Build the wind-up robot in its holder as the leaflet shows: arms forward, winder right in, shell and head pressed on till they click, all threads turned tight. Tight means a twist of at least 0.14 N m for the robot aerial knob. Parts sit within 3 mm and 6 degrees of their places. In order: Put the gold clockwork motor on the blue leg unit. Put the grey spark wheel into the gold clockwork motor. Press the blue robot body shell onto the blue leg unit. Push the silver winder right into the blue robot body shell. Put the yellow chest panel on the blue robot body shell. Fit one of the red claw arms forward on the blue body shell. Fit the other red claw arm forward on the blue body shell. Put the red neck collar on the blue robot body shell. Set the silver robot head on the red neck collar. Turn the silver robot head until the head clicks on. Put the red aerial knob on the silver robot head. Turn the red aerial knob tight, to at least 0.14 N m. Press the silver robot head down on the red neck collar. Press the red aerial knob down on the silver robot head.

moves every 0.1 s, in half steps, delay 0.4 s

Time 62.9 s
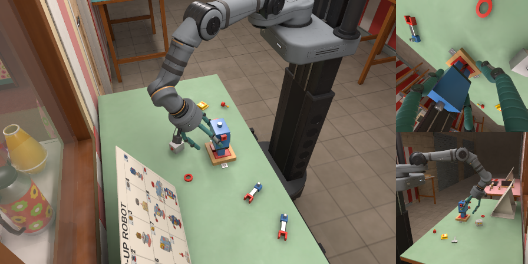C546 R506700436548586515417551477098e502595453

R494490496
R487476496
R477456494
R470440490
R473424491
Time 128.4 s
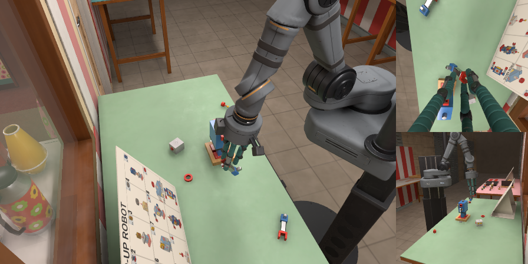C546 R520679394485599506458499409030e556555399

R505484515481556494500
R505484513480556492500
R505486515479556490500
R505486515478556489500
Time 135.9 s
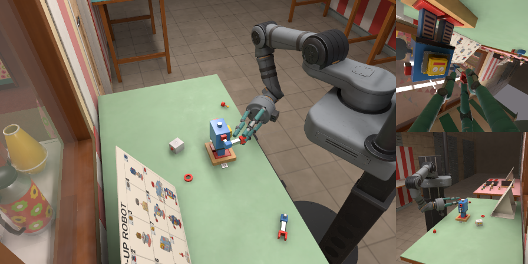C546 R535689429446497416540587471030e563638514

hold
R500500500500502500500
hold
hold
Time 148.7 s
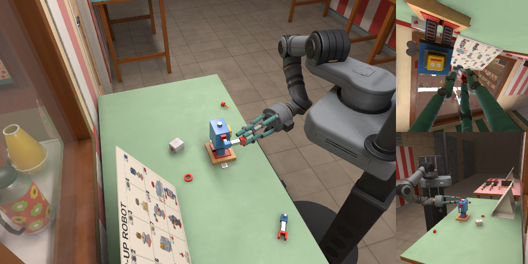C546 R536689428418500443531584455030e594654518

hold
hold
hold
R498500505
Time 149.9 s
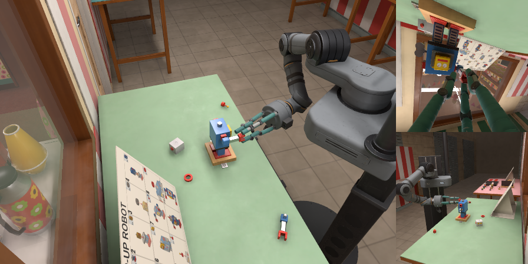C546 R535689432418500443531584455030e591650519

hold
R501502502500502500510
R501502502500500500509
R500500500500500500500
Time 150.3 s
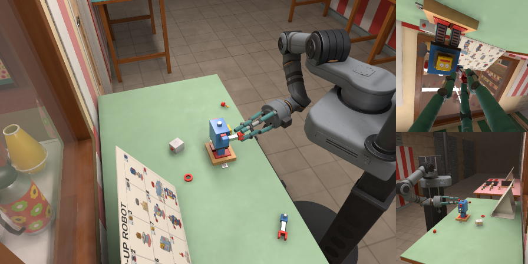C546 R535689433418500443531584455030e591650519

hold
R504500503
R517498512
R534494523
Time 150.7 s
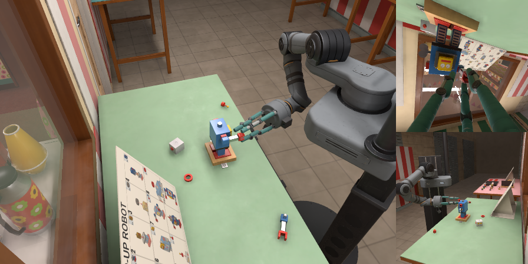C546 R535689433418500443531584455038e591650520

R551480535
R554456535
R537422524
R516414510
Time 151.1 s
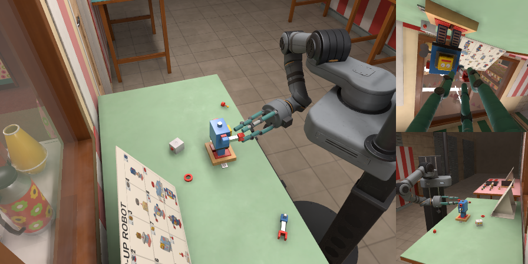C546 R536689434417500444531584455039e594650521

R503448501
hold
hold
hold
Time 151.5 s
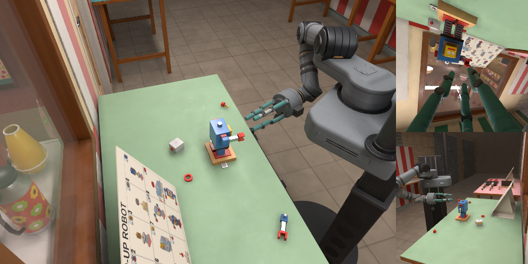C546 R546679441417500444531584455039e611642528

B500500501
R500498500 B499501507
B497502516
B494503525
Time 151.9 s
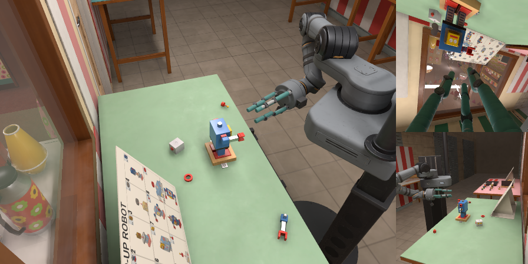C546 R547673441417500444531584455039e611636530

B492505534
B491506543
B490507551
B488509558
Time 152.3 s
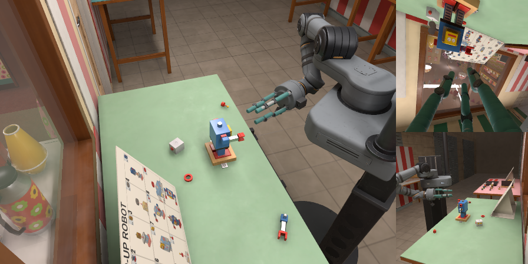C546 R546673438419500441532584456039e606636527

B486510564
B486512569
B486514573
B486516577
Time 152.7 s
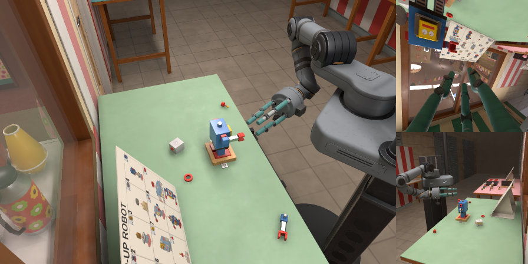C546 R545673420428500430538584461039e591636516

B486517580
B486518581
B488519581
B490519580
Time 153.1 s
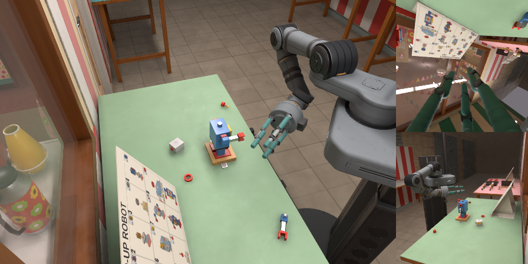C546 R547673393445500417545584470039e570636495

B491519578
B492519574
B494518570
B495516565
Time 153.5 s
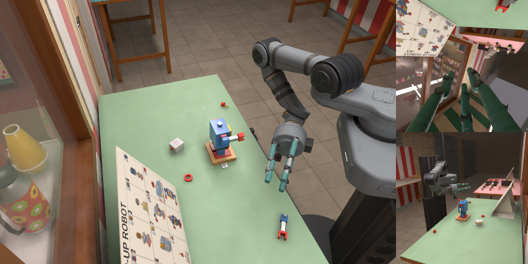C546 R554672361467500406551584482039e552636467

B496515559
R501500502 B498513552
B499511544
B500509536
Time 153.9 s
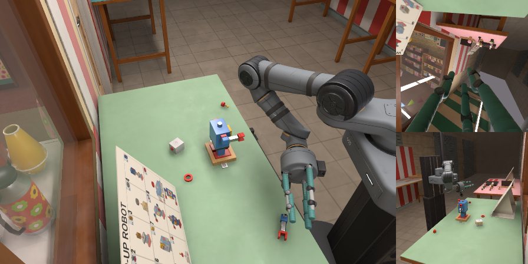C546 R565673334489500401554584494039e540636438

B500507527
B499504518
B500502509
hold
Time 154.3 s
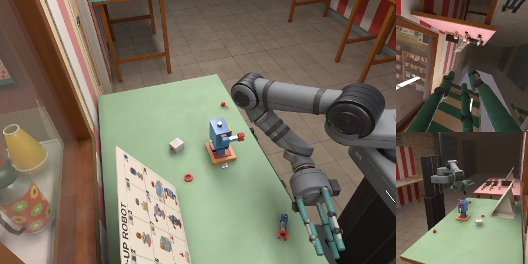C546 R575673317504500400554584502039e534636418

hold
hold
hold
hold
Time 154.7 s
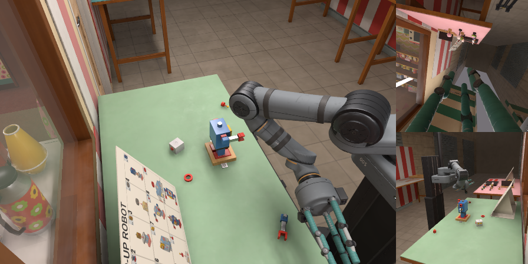C546 R578673313508500400554584505039e533636413

hold
R494508510505486504505
R488516520508472512500
R480522523511460517500
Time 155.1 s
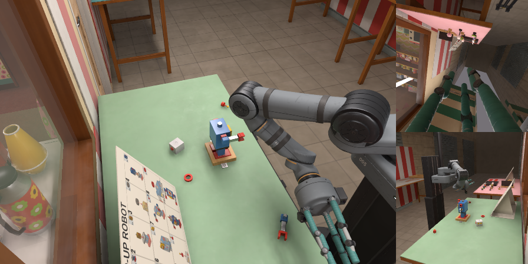C546 R578673313508500400554584505039e533636413

R479524524514450520500
R480522523515446521500
R481522521515446521500
R483520520514446520500
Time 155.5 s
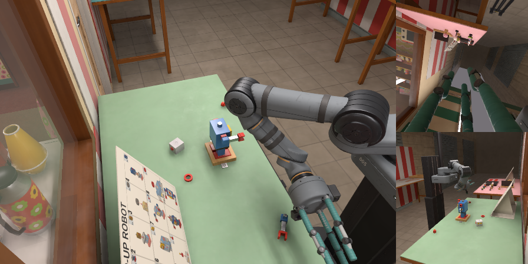C546 R577674315519504402550586513044e528627406

R483520520514446520500
R485520519515446521500
R487518518517446520500
R487518518517446520500
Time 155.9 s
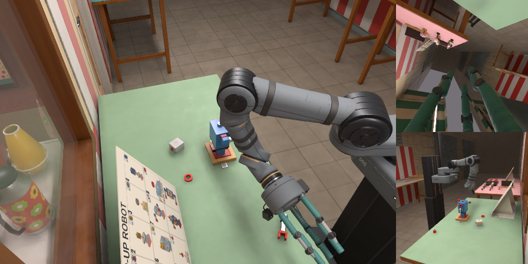C546 R573679321553520418526589538044e521606384

R487520518515444521500
R488520520515444521500
R488518520517444520500
R488518520517444520500
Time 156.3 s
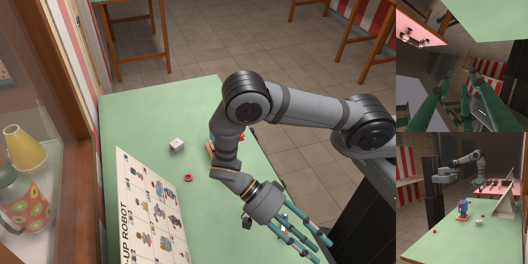C546 R569684326578541453489583555044e524595359

R487520518515444521500
R488522520515444521500
R489522522517444520500
R487522522517444520500
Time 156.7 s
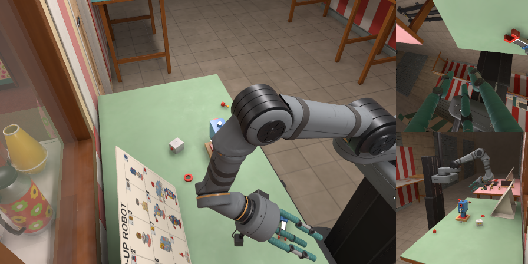C546 R566687330582557493454572552044e530591341

R485522523517444520500
R485524523517444520500
R486526525517444520500
R487528527514446520500
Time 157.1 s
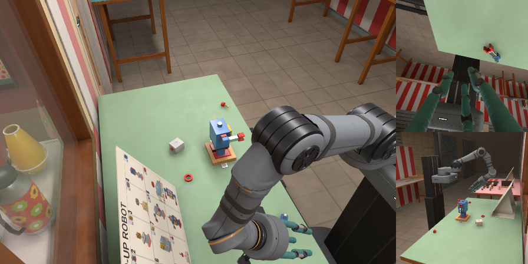C546 R563691334570566527429559538044e536590327

R489532528511454517500
R493536526507472510500
R498536523
R498524514
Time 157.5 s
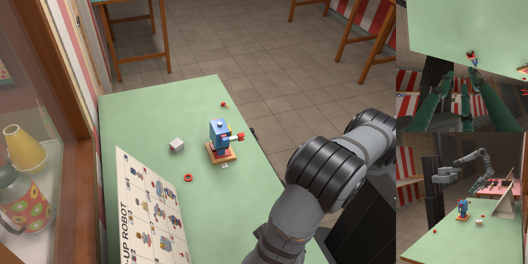C546 R560697339541569559411544510044e546591311

hold
hold
hold
R502512508501498502500
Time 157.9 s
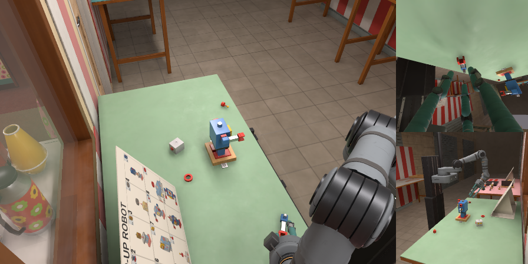C546 R558704345521567571407537492044e551597303

R502524517
R504530516500498500500
R503532514
R502532513
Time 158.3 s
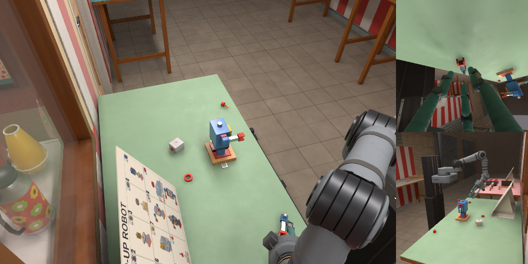C546 R558705345521568570407537492044e551598303

R504530512
R503522510
R501514506
hold
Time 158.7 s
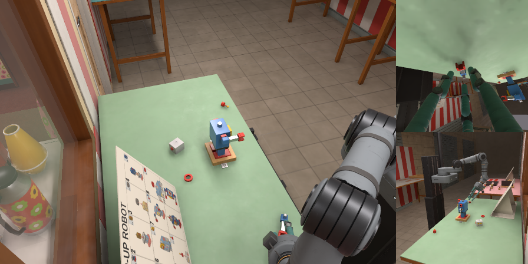C546 R559711349520567571407537491044e550603302

hold
R500500500501500502460
R500500500501500502460
R500502500500500500460
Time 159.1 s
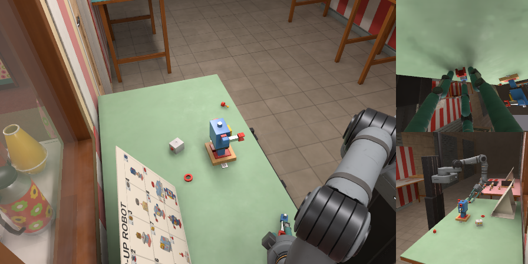C546 R560716351520567571407537491044e549608303

R500500500500500500462
hold
hold
hold
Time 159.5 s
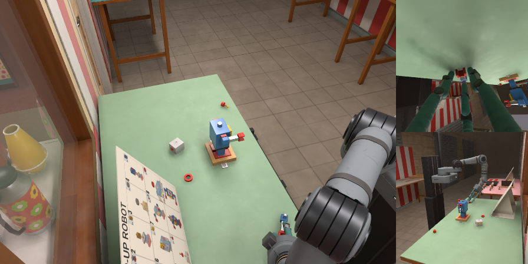C546 R560716351520567571407536491034e549608302

hold
hold
hold
R501484502
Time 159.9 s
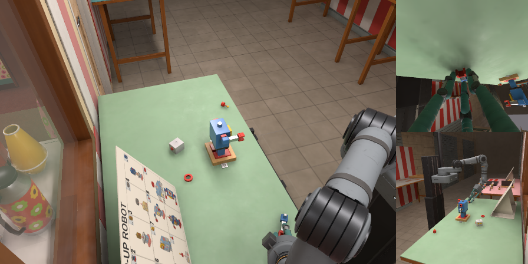C546 R560716351520567571407536491031e549608302

R498464505497502499500
R489442514492512493500
R482426527484526486500
R477416539476538483500
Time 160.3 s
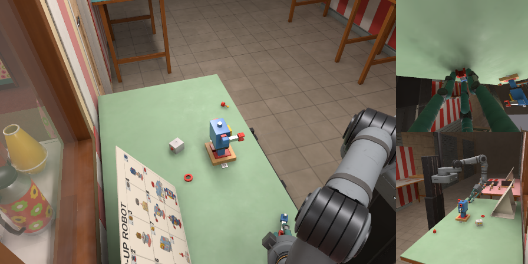C546 R560716351520567571407536491030e549606303

R472412546469542482500
R473414549463542485500
R476420550459542490500
R479424551457542495500
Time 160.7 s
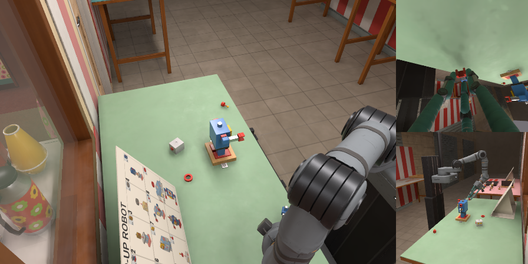C546 R557705353529571564408540497030e544594313

R482428552457542499500
R482434554457542504500
R482440554456542507500
R482446556455540509500
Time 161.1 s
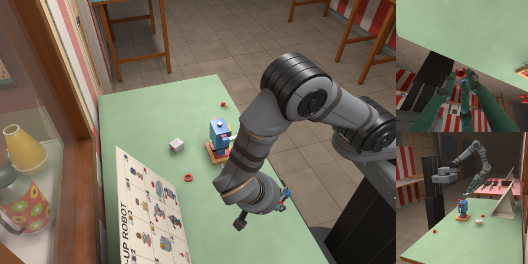C546 R552686364551581530414550512030e539573350

R483450560457540513500
R484458562456540515500
R487466563457540517500
R488478564457540517500
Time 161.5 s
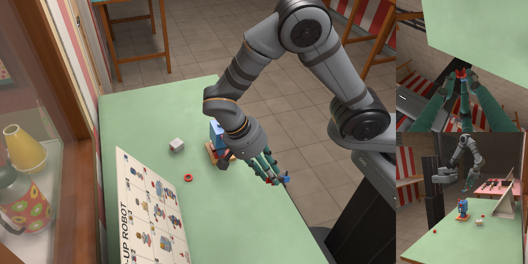C546 R548672375551585487417552521030e547562382

R488486564457540517500
R489492562459540516500
R491496561460542518500
R495500556461542520500
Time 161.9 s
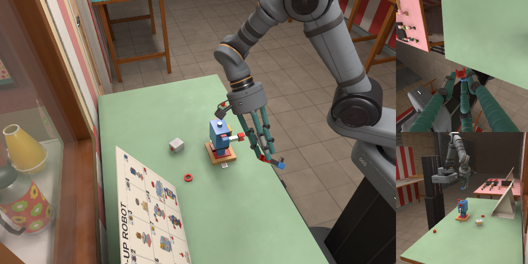C546 R545662390528577443419551530030e560562415

R496502554462542522500
R496506549463542521500
R497508547465542520500
R499508543465544520500
